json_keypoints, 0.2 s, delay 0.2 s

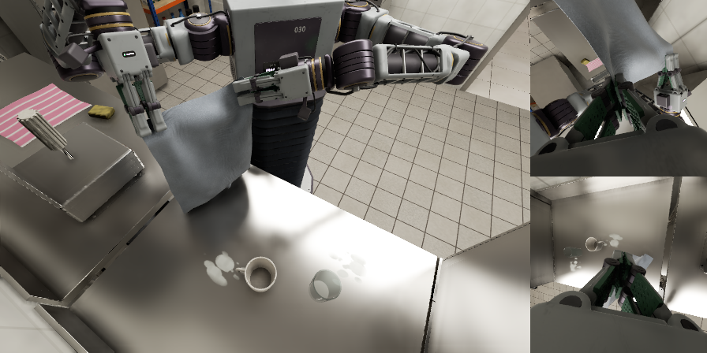R 470 -391 390, 44 4 -90, -78 -47 -41, 2. L 396 -195 379, -31 -90 -32, 86 -40 31, 2. Camera 847 -264 705, -55 15 -82, 24 97 2
{"right": {"points": [416.2, -395.0, 497.6, 478.1, -385.5, 394.7, 460.9, -395.9, 385.7]}, "left": {"points": [433.0, -87.1, 417.6, 405.7, -199.2, 382.7, 386.8, -190.3, 375.9]}}

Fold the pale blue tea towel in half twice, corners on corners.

{"right": {"points": [492.3, -358.7, 457.3, 540.9, -356.8, 347.1, 524.3, -366.4, 341.4]}, "left": {"points": [495.7, -60.7, 373.2, 466.3, -171.3, 335.6, 449.3, -162.9, 329.5]}}
